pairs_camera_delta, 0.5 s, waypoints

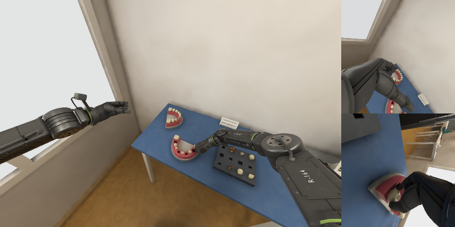R 170 214 770, -41 10 91, -61 71 -35, 17, tips 13 18 104, 13 58 105, 6 38 53, -8 34 48, -18 34 44. L -180 -25 489, 91 -2 41, 39 37 -84, 81, tips 13 10 103, 18 -89 104, 3 -89 105, -11 -90 102, -24 -88 86. Base. Camera 739, 0 -74 -67

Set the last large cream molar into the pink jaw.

R: position x=+0 y=-4 z=-4 grip=+3 thumb thumb_x=+0 thumb_y=-1 thumb_z=+0 index index_x=+0 index_y=+1 index_z=+0 middle middle_x=+0 middle_y=+0 middle_z=+0 ring ring_x=+0 ring_y=+0 ring_z=+0 little little_x=+0 little_y=+0 little_z=+0 | L: position x=+0 y=+0 z=+0 rotation rx=+0.1 ry=+0.0 rz=+0.0 | base forward=+0 left=+0 turn_left=+0.0
